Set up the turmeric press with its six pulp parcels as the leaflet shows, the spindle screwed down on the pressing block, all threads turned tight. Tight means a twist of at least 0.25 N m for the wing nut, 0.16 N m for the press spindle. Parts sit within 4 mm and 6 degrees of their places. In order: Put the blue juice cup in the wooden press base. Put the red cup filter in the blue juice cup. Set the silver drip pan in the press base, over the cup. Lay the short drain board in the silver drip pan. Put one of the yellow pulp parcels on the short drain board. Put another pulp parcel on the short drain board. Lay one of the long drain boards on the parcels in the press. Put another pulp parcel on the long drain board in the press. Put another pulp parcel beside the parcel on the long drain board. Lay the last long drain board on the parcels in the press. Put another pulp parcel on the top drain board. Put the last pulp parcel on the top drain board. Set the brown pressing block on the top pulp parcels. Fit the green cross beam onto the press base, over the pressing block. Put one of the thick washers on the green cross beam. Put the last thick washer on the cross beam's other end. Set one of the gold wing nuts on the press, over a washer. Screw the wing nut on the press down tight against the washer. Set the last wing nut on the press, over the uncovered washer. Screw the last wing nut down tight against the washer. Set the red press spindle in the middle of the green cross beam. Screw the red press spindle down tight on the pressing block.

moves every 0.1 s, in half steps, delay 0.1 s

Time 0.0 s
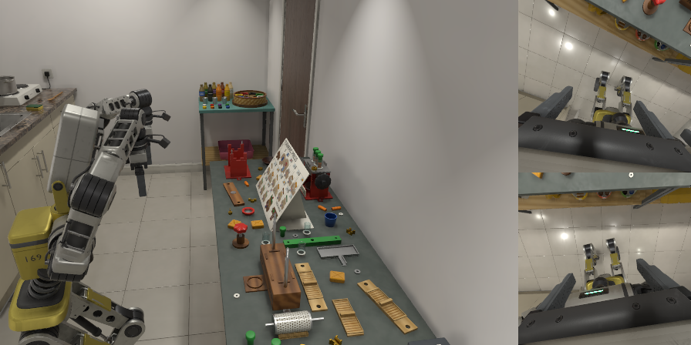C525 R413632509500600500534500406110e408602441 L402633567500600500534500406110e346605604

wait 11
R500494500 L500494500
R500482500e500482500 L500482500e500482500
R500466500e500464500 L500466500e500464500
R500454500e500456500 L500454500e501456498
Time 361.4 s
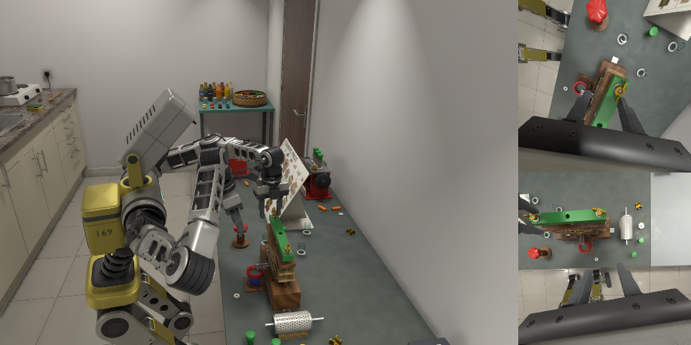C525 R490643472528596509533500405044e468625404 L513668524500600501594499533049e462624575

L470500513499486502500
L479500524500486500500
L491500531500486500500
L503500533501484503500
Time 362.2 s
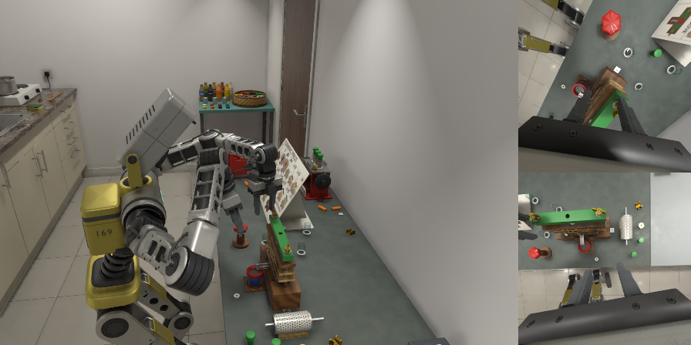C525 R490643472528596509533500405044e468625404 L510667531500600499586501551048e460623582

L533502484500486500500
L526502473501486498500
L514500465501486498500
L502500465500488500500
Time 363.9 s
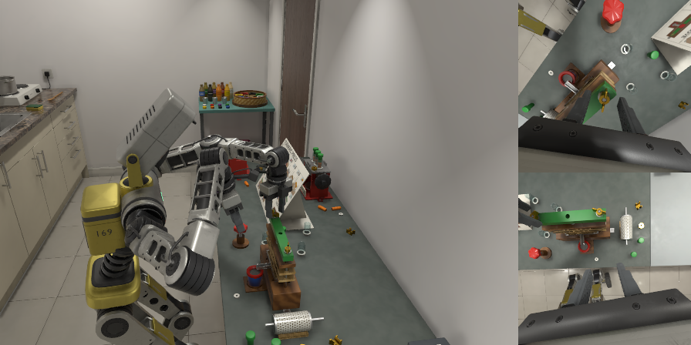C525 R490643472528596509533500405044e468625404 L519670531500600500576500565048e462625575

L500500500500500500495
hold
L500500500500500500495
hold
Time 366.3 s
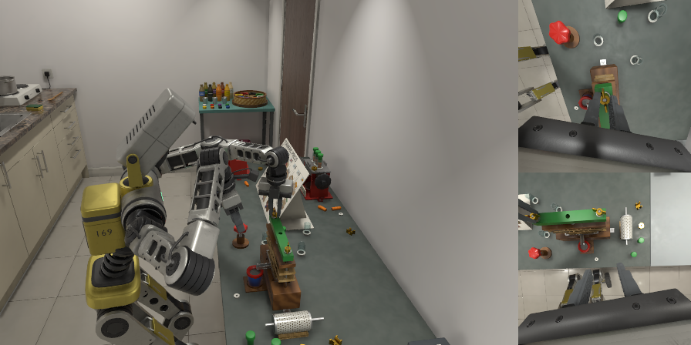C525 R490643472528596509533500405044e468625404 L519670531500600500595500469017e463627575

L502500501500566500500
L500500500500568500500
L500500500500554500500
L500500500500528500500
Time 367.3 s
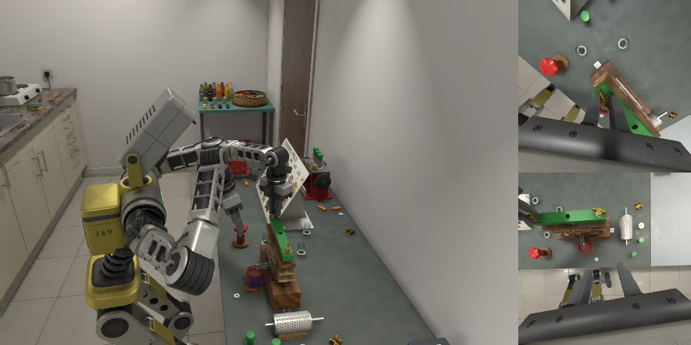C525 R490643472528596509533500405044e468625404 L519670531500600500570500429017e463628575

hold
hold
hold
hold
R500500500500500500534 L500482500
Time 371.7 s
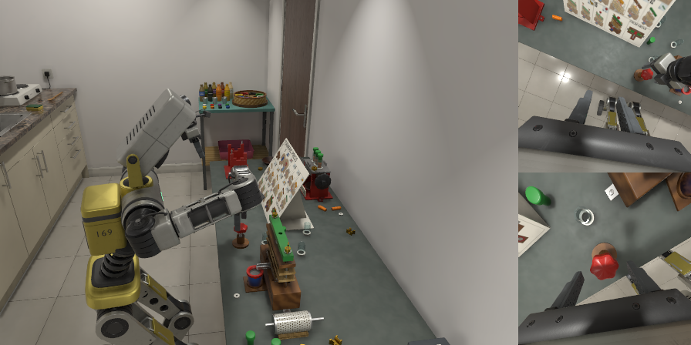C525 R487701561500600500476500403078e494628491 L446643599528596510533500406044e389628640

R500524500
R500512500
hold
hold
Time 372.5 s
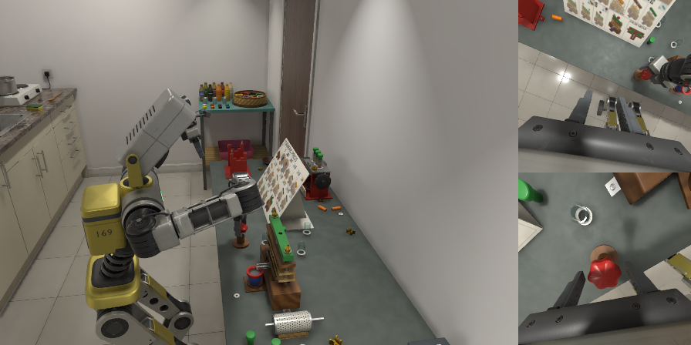C525 R487707561500600500476500403069e494631492 L446643599528596510533500406044e389628640

R500500500500500500495
hold
R500500500500500500495
hold
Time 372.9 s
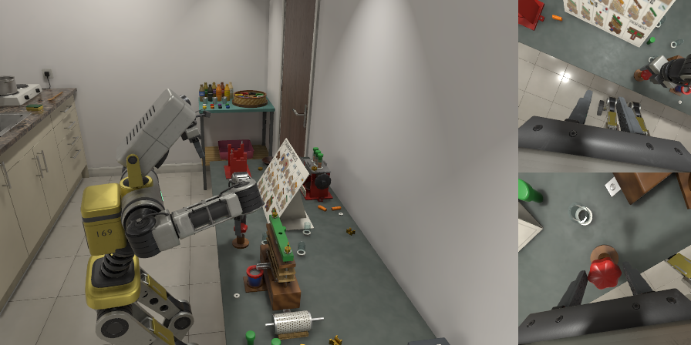C525 R487707561500600500476500403059e494631492 L446643599528596510533500406044e389628640

R500500500500500500495
hold
R500500500500500500495
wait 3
R500480500
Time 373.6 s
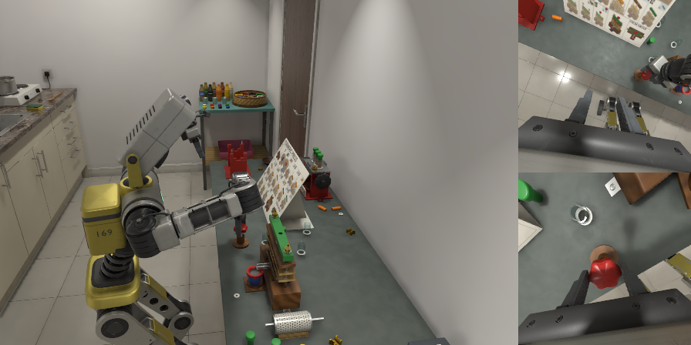C525 R487707561500600500476500403055e494631492 L446643599528596510533500406044e389628640

R500454500
R500428500
R501410496500502500500e489448488
R512406483
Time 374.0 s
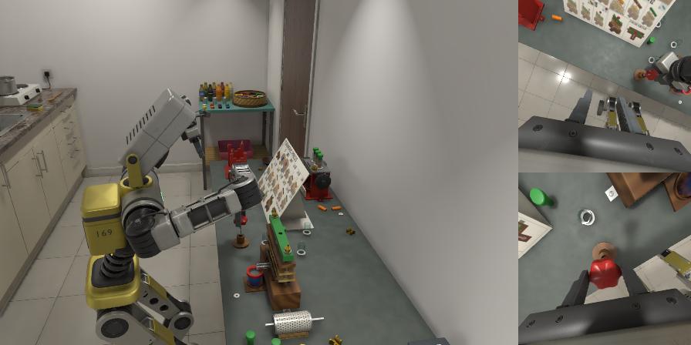C525 R487695561500600500476500403055e494627490 L446643599528596510533500406044e389628640

R523412465500504500500
R533426446
R543436432500504500500
R546442427498504499500
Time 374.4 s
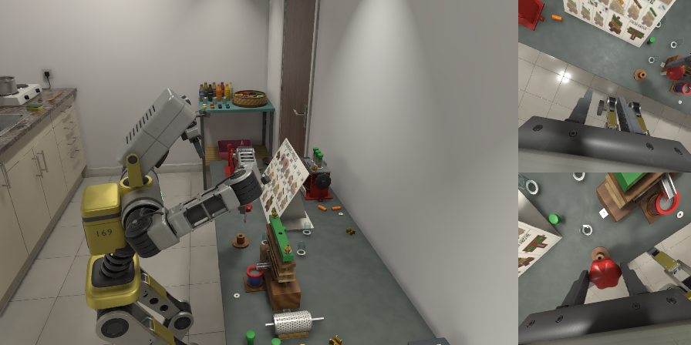C525 R495675549501600501473501404055e494616477 L446643599528596510533500406044e389628640

R547444425497504501500
R547444425499504502500
R549444426500504500500
R548444428498504499500e489482441
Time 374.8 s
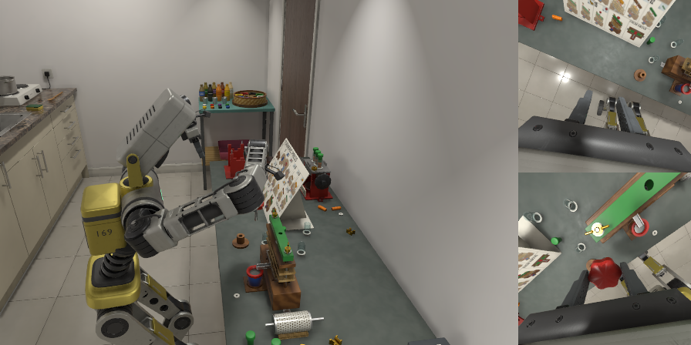C525 R505662533500600501470501405055e494613461 L446643599528596510533500406044e389628640

R546444427498504499500
R543448430500504500500
R544452435500504500500
R542456438
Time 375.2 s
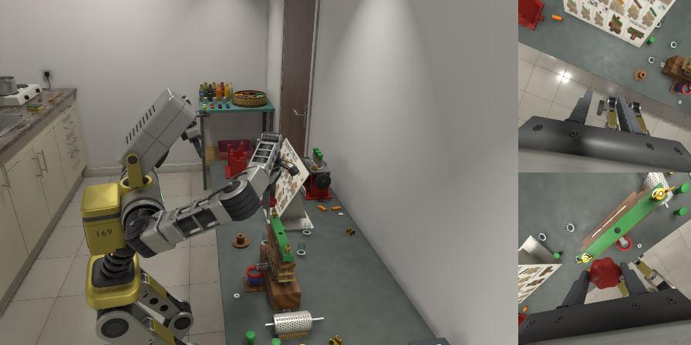C525 R515651517500600501467500406055e492610450 L446643599528596510533500406044e389628640

R539464442498504499500
R530490451
R520518467500504500500
R512530483500502500500
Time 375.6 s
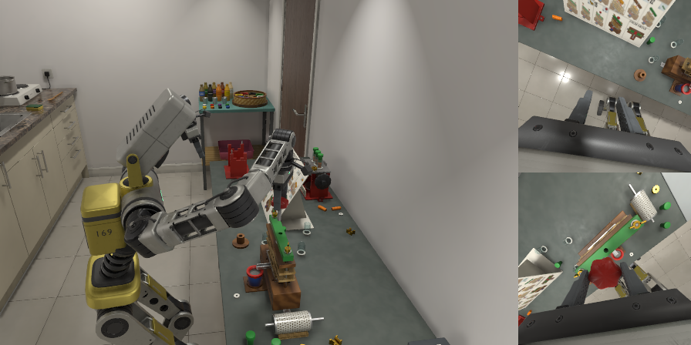C525 R522648507500600500464500407055e491612444 L446643599528595510533500406044e389628640

R504526495e499504491
R499516502
hold
hold
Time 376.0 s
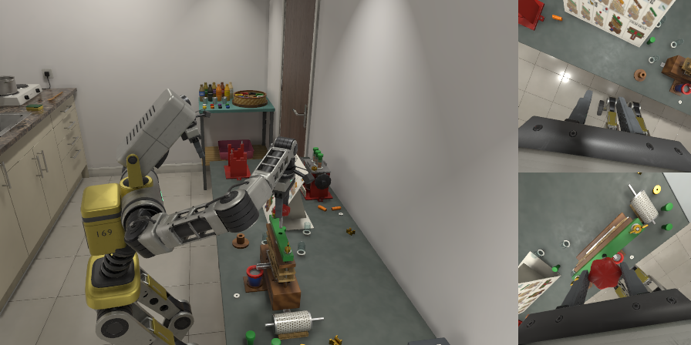C525 R523652506500600500464500407055e491613443 L446643599528596510533500406044e389628640

hold
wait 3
R500508500
R501518498
R501522498
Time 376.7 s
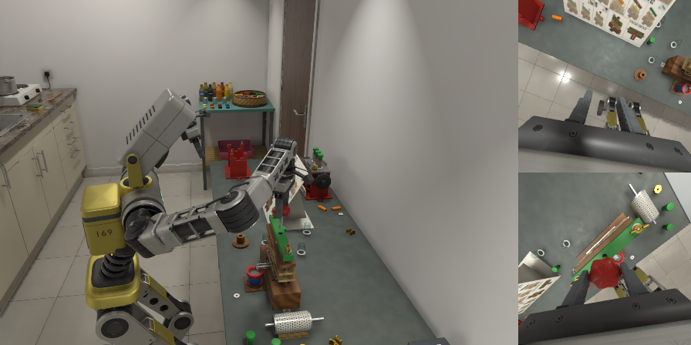C525 R523653506500600500464500407055e491613443 L446643599528595510533500406044e389628640

R500518500
R500514500
R500510500500502500500
hold
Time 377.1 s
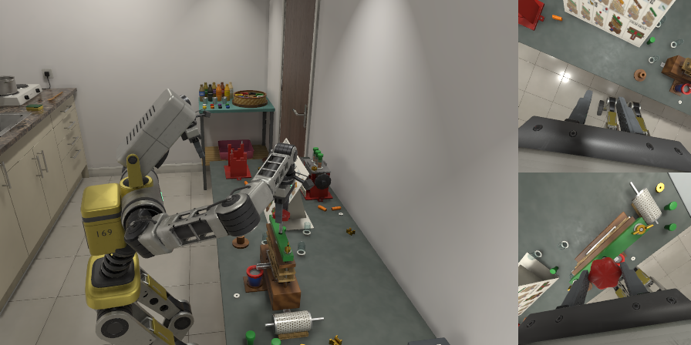C525 R523657506500600500464500407055e492615442 L446643599528596510533500406044e389628640

hold
hold
R500500500500544500500
R500500500500590500500
R500500500500606500500e491482501
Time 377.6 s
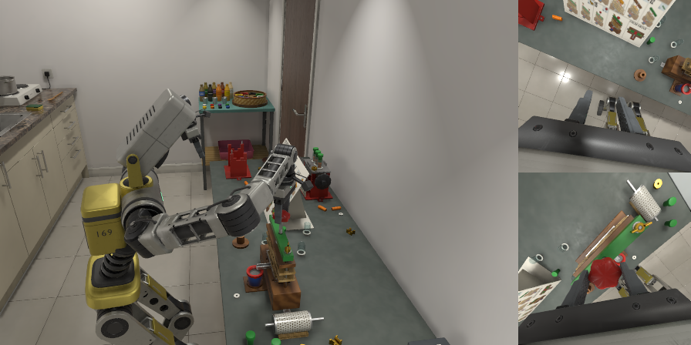C525 R523657506500600500451500413055e491615442 L446643599528596510533500406044e389628640

R501500498500608500500
R503500499500608500500
R503500499500606500500
R503500499500606500500e490480503
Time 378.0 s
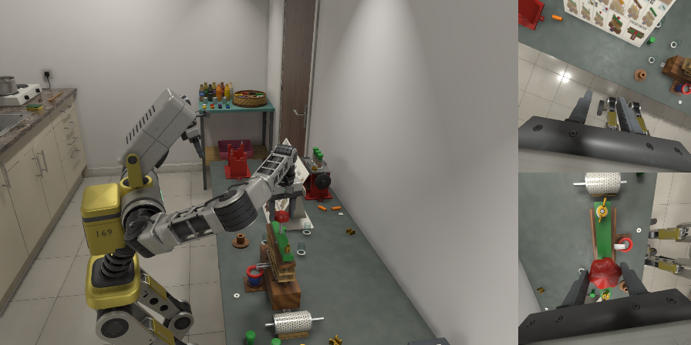C525 R522658506500600500401500486055e489611442 L446643599528595510533500406044e389628640

R503500499500608500500
R503500499500608500500
R503500497500608500500
R503500497500608500500e487478506
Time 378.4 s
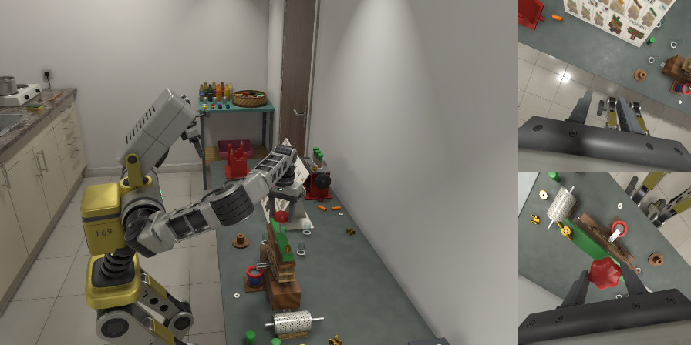C525 R522658506500600500422500562055e487607443 L446643599528595510533500406044e389628640

R503500497500608500500
R503500497500608500500
R503500497500608500500
R504500495500608500500
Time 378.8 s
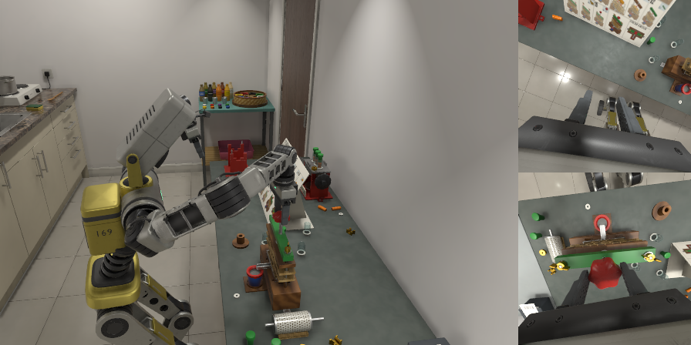C525 R522658506500600500482500598055e485603444 L446643600528596510533500406044e389628640

R504500495500608500500e495492502
R502500494500608500500e503504499
R502500494500608500500
R502500494500608500500e501502498
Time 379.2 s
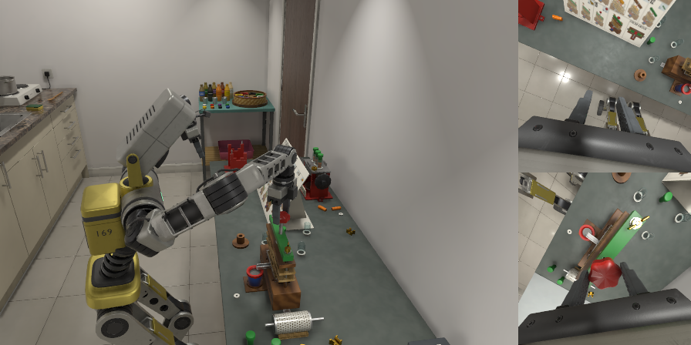C525 R522658506500600500568500573055e484601445 L446643600528596510533500406044e389628640

R502500494498608499500
R500500494498608499500
R499500496500600500500
R499498496499562502500
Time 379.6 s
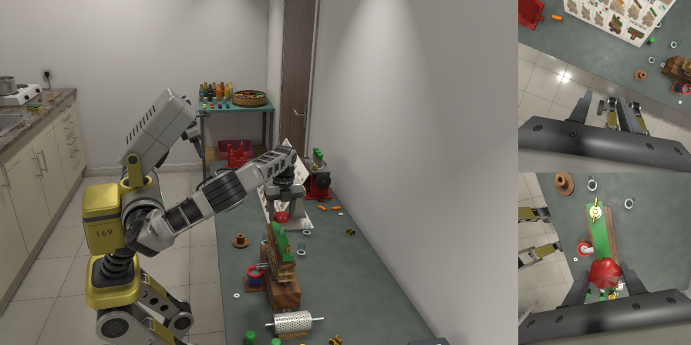C525 R522659506500600501599500510055e483600445 L446643600528596510533500406044e389628640

R499498496497522501500
hold
hold
R499498496497500501512
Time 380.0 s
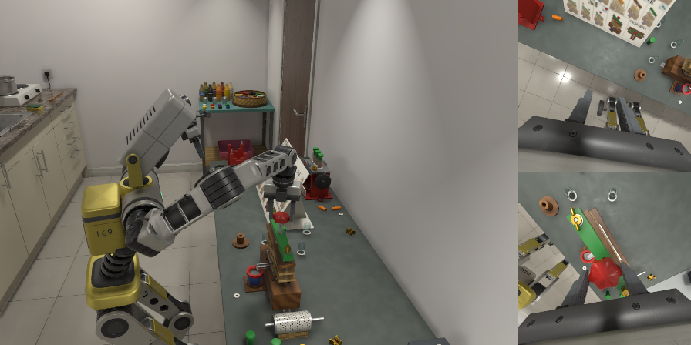C525 R522659506500600501598500482055e482599446 L446643600528596510533500406044e389628640

hold
R499500497500498500500
hold
R500500500500492500500
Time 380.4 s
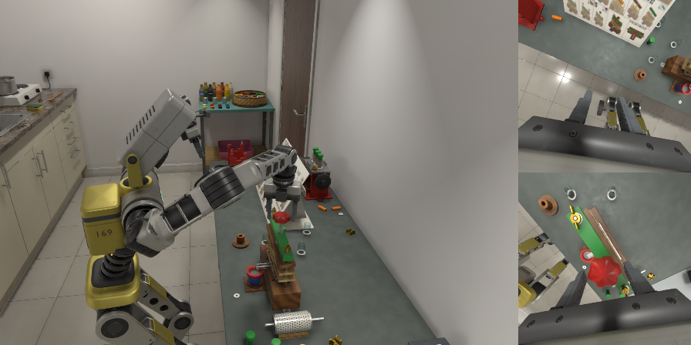C525 R522659506500600500598500483067e482599446 L446643599528595510533500406044e389628640

R500500500500454500500
R500500500500414500500
R500500500500398500500
R500500500500394500500
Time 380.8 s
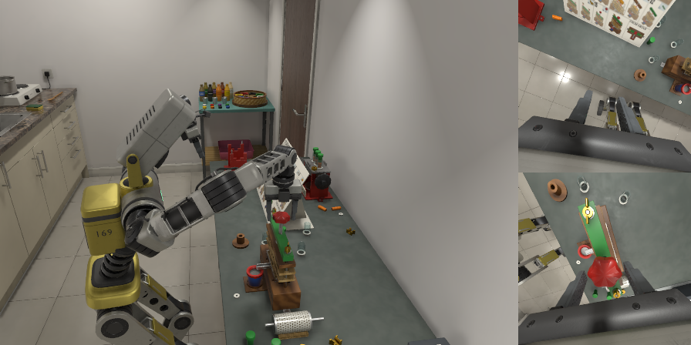C525 R522658506500600500599500517067e484601445 L446643599528596510533500406044e389628640

R500500500498394499500
R501500498498394499500
R500500500500394500500e510514495
R500500500500394500500
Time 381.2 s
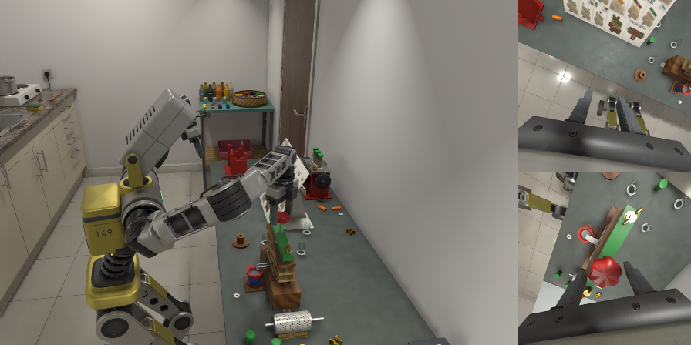C525 R522658506500600500556500583067e487606443 L446643599528596510533500406044e389628640

R500500500500392500500
R500502500500392500500
R500500500500394500500
R500500500500394500500e506512500
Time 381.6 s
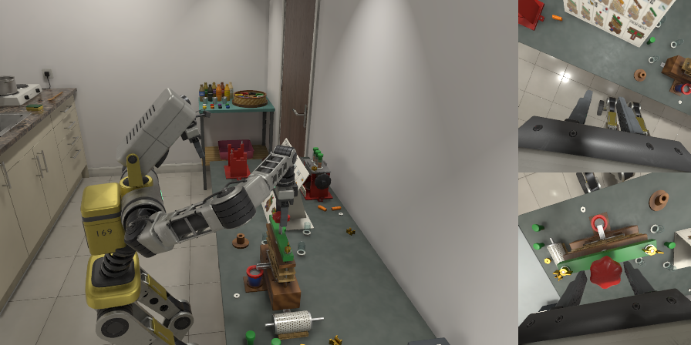C525 R522658506500600500468500595067e490611442 L446643599528596510533500406044e389628640

R500500500500394500500
R500500500500394500500
R500500500500394500500
R500500500500394500500e506512500
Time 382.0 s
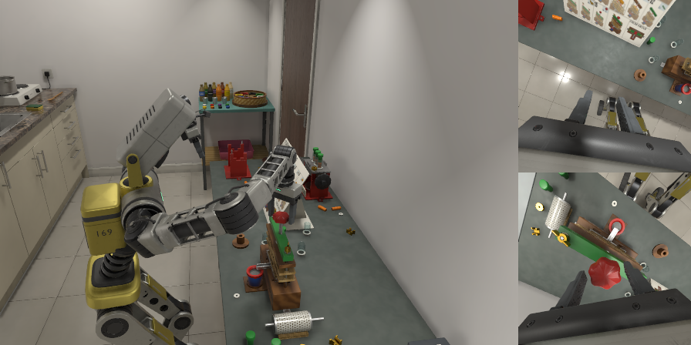C525 R522658506500600500414500550067e491614441 L446643599528596510533500406044e389628640

R500500500500394500500
R500500500500394500500
R500502500500394500500
R500500500500392500500e504508501
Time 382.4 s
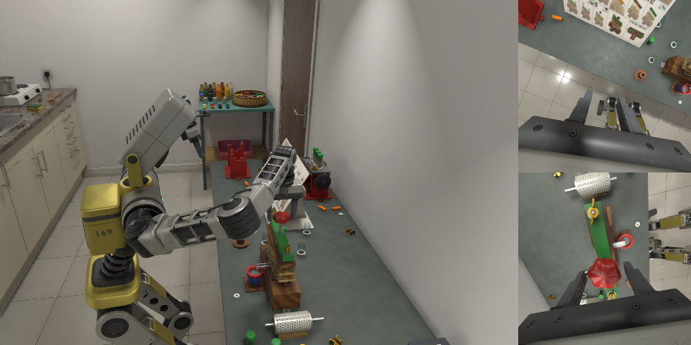C525 R522658506500600500407500462067e493618441 L446643599528595510533500406044e389628640

R500500500500392500500
R500500500500394500500
R500500500498394499500
R500500500500394500500
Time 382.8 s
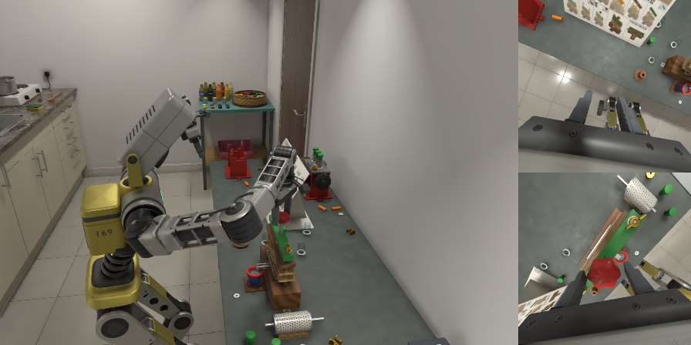C525 R522659506500600500455500411067e493620441 L446643599528596510533500406044e389628640

R500500500500394500500e504508501
R500500500500394500500
R500500500500394500500
R500500500500400500500
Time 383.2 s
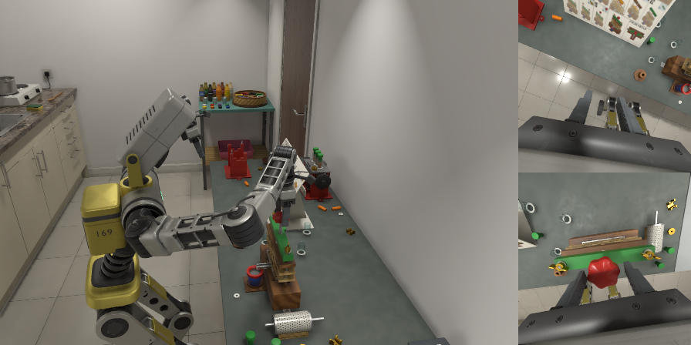C525 R522658506500600500543500410067e495623442 L446643599528595510533500406044e389628640

R500500500500438500500
hold
hold
R500500500498500499495
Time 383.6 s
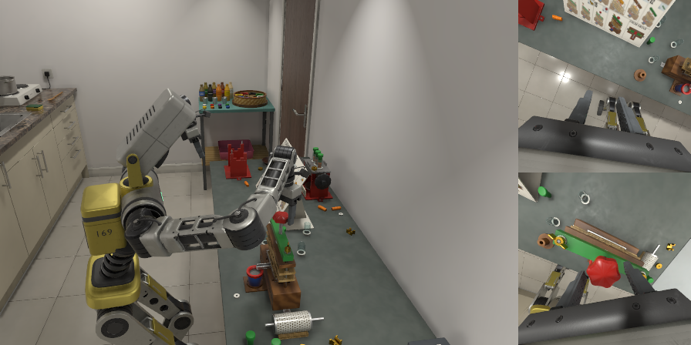C525 R522659506500600500574500432067e495624442 L446643599528596510533500406044e389628640

hold
R500500500500500500495
R500500500500500500495
R500500500500500500495
